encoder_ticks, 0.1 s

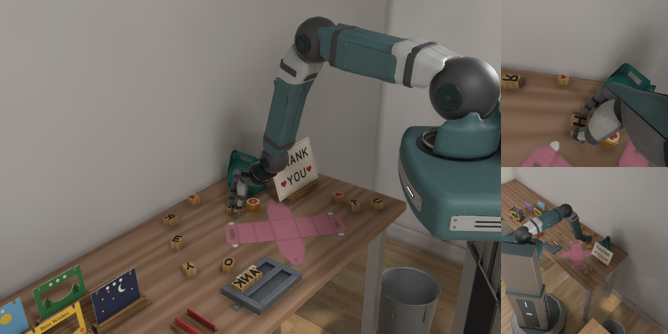R joints 43 77 86 -25 33, 534 -395 32, 33 14 -93, 37 -93 0, 18, tips 15 24 124, 15 70 125, 6 44 74. Torso joints 829. Base. Camera 347 900 811, 9 -89 -45, -100 -9 -3
2533,2928,3028,1762,2422,18,15,24,124,15,70,125,6,44,74,829,0,0,2048

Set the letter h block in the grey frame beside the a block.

2533,2938,3019,1761,2419,13,15,28,124,15,67,125,6,44,74,829,0,0,2048
